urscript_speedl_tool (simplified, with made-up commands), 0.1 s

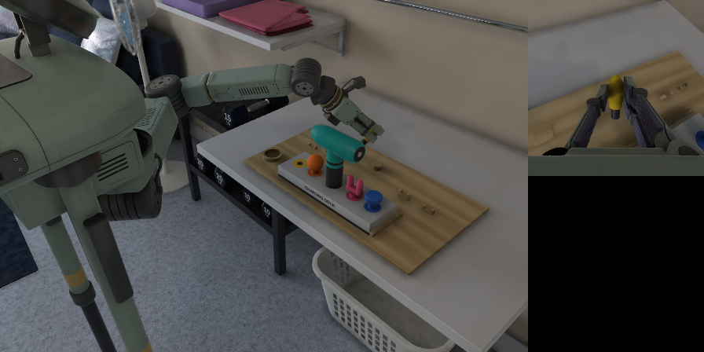R 253 604 1021, 71 69 13, 22 -4 -97, 24. Base. Camera 738, -3 59 81, 100 5 0

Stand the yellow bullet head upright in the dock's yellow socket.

speedl(in_tool([-0.099, -0.100, -0.130, -0.27, 0.63, 0.17]), a=5)
rq_move(255)
set_base([0.000, 0.000, 0.00])
